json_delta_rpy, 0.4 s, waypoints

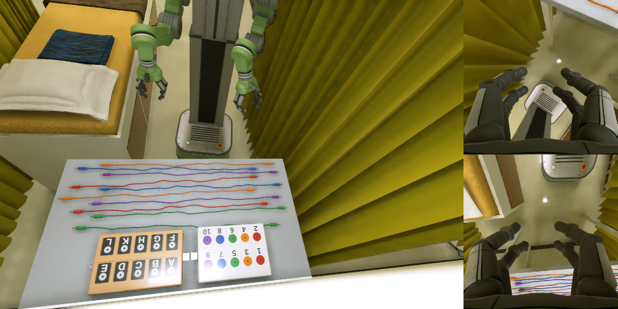R 399 -237 127, 0 -1 -100, -1 100 -1, 54, tips 18 -40 147, 18 30 147, -18 30 147, -18 -30 147. L 412 190 132, 17 30 -94, 52 -84 -17, 54, tips 18 40 147, 18 -30 147, -18 -30 147, -18 30 147. Base. Camera 1128 9 851, -53 12 -84, -2 99 16

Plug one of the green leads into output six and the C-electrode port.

{"right": {"position": {"x": 0.3, "y": -0.4, "z": 0.3}, "grip": 0.18, "thumb": {"thumb_x": 0.0, "thumb_y": 18.7, "thumb_z": 0.1}, "index": {"index_x": 0.0, "index_y": -13.2, "index_z": 0.0}, "middle": {"middle_x": 0.0, "middle_y": -13.2, "middle_z": 0.0}, "ring": {"ring_x": 0.0, "ring_y": 15.3, "ring_z": 0.0}}, "left": {"position": {"x": -0.2, "y": 0.0, "z": 0.1}, "grip": 0.17, "thumb": {"thumb_x": 0.0, "thumb_y": -19.7, "thumb_z": 0.1}, "index": {"index_x": 0.0, "index_y": 13.7, "index_z": 0.1}, "middle": {"middle_x": 0.0, "middle_y": 13.7, "middle_z": 0.1}, "ring": {"ring_x": 0.0, "ring_y": -13.7, "ring_z": 0.1}}}
